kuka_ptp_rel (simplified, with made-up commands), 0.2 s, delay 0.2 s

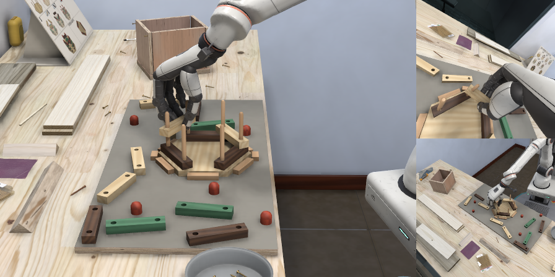R joints 23 7 110 -27 32 21, 608 -250 97, 1 1 -100, 78 -62 0, 22, tips 22 43 176, 30 87 178, 6 86 178, -18 83 173, -39 84 155. Torso joints 326. Base. Camera 829 1246 736, -18 -89 -42, -98 20 -1

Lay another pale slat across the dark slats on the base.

PTP_REL {A1 0.01, A2 0.50, A3 0.57, A4 -0.54, A5 -1.16, A6 1.23}
GRIP(7.1)
SET_thumb({thumb_x -0.9, thumb_y -0.7, thumb_z 0.0})
